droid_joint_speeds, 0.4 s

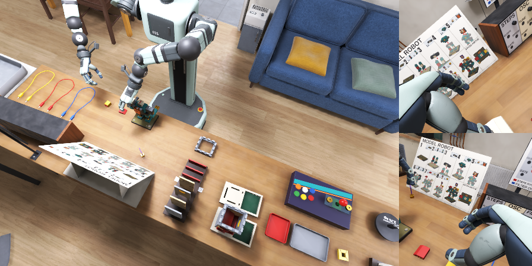R joints 153 50 -5 128 -8 4 -26, 450 -218 203, -1 58 -82, 100 0 -1, 36, tips 13 15 105, 19 64 105, 5 63 106, -8 34 55. L joints 117 12 62 109 53 20 9, 504 -18 193, 0 -24 -97, -100 0 0, 64, tips 12 -1 104, 20 -77 106, 6 -78 105, -8 -34 55. Torso joints 769. Base. Camera 964 521 1154, -43 -13 -89, -40 91 6

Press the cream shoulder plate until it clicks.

[0.00, 0.00, 0.00, 0.00, 0.00, 0.00, 0.00, 0.55, 0.000, 0.000, 0.000, 0.000, 0.000, 0.000, 0.000, 0.000, 0.000, 0.000, 0.000, 0.000, -0.03, -0.01, -0.02, -0.01, -0.02, 0.03, -0.01, 0.21, 0.000, 0.000, 0.000, 0.000, 0.000, 0.000, 0.000, 0.000, 0.000, 0.000, 0.000, 0.000, 0.000, 0.000, 0.000, 0.000]
